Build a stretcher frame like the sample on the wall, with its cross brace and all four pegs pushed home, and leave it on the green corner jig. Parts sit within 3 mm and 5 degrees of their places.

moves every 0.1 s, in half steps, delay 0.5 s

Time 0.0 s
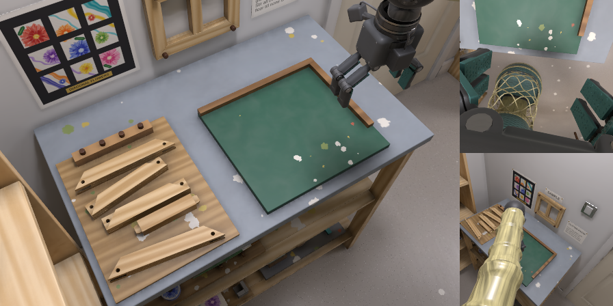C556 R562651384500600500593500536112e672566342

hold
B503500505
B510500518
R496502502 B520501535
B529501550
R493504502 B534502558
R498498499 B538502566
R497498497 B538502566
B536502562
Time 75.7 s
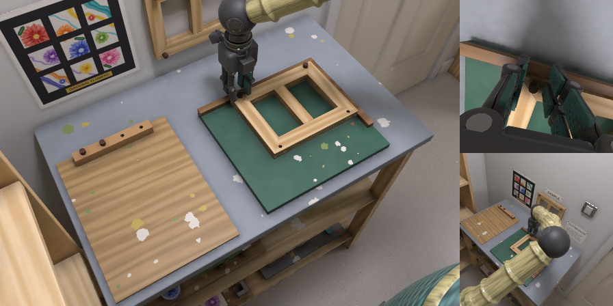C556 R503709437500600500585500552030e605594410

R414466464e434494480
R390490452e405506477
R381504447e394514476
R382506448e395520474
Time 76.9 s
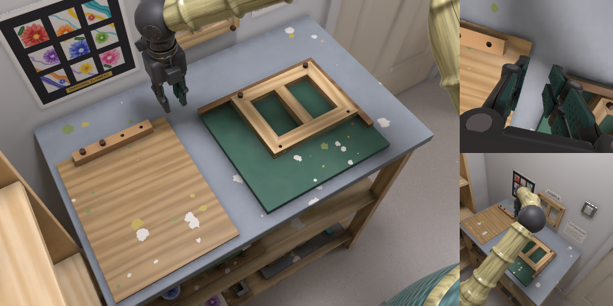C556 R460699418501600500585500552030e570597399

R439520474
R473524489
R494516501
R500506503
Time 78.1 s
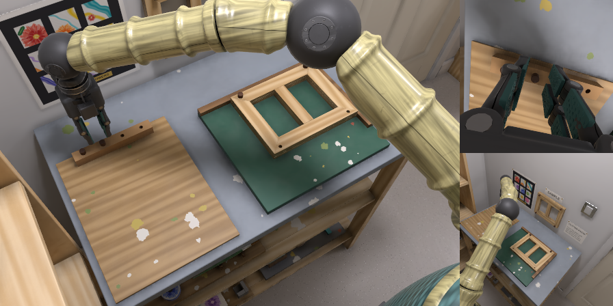C556 R420705400500600500585500552030e535615382

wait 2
R500512500
R499526502
R499532502
R500528500
R501516498
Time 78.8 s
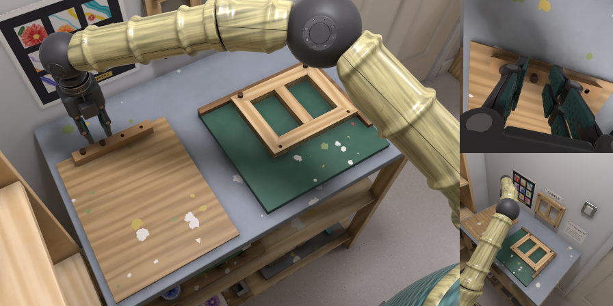C556 R420705400500600500585500552030e535615383

hold
R500500500
R500500500500500500470
hold
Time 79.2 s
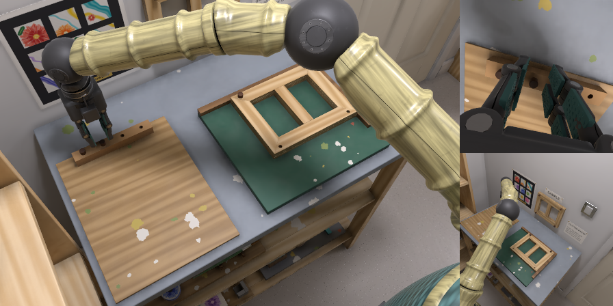C556 R420709401500600500585500552030e534617383

R500498500
hold
hold
hold
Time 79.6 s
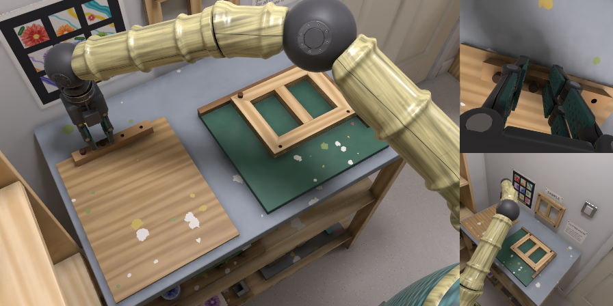C556 R420712401500600500585500552030e534618383

R500484500
R500466500e508488499
R503446500e513480500
R508436499e518472499
R535436498e539450506
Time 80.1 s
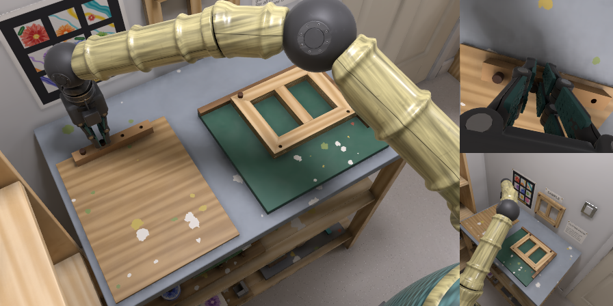C556 R420711401500600500585500552012e534618383

R567448497
R601470499
R622492498
R632502496e610434532
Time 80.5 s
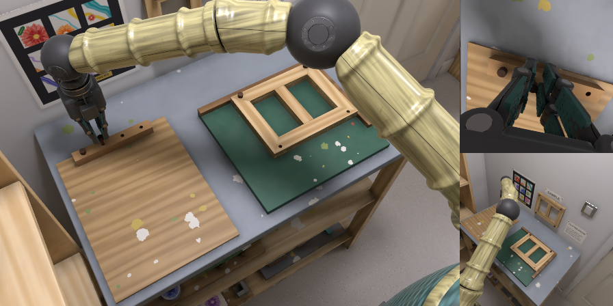C556 R420705401500600500585500552012e535615383

R632502496e611444531
R632504496e608448526
R632504496e606452519
R632504496e608456516
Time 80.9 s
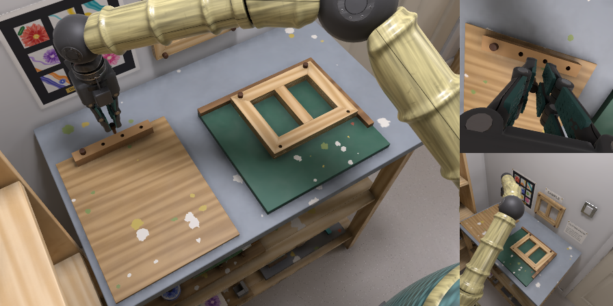C556 R433694400499600501585500552012e548602386

R632504496e608462513
R632504496e609466508
R632504496e611472505
R631502498e613476504
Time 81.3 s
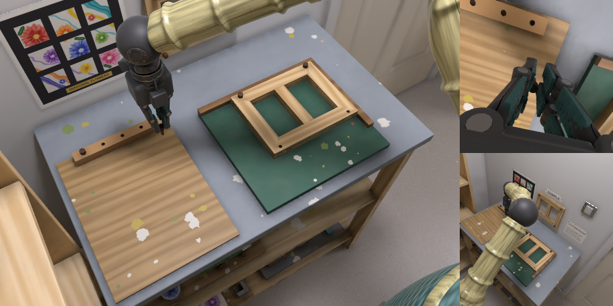C556 R461695400499600500585501552012e571588392

R629504496e612482501
R623506497e608486497
R609508496e595492497
R571516498
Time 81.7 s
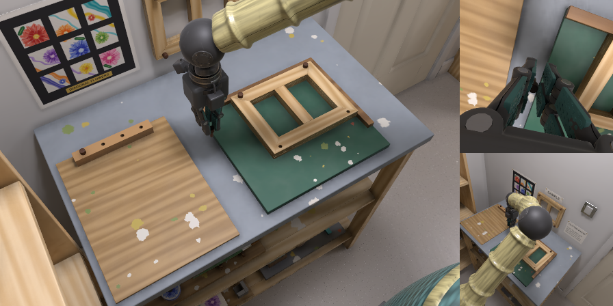C556 R490696399499600500585501552012e595579395

R533524501
R509520502
hold
R501500498
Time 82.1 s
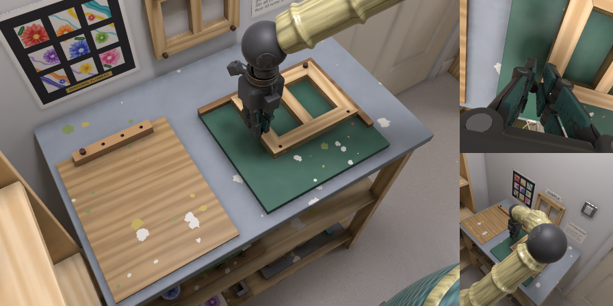C556 R517696399499600500585501552012e620575395

hold
hold
hold
hold
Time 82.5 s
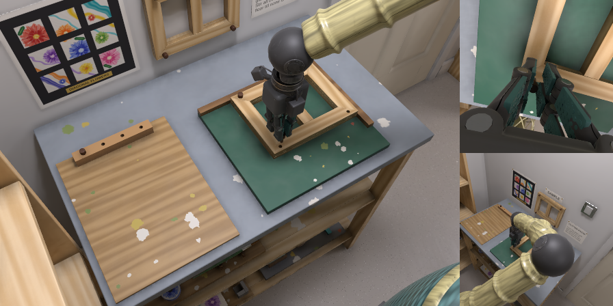C556 R527700399500600500585500553012e627575395

hold
R498500499
hold
R498500499
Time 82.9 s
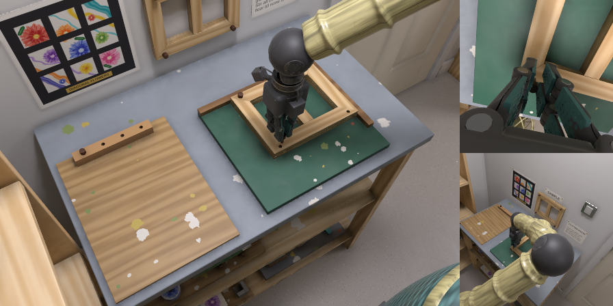C556 R527700398500600500585500552012e627575395

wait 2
R498504499
R497510497
R497514497
R498516499
R500516500502500501500
R500514500
hold
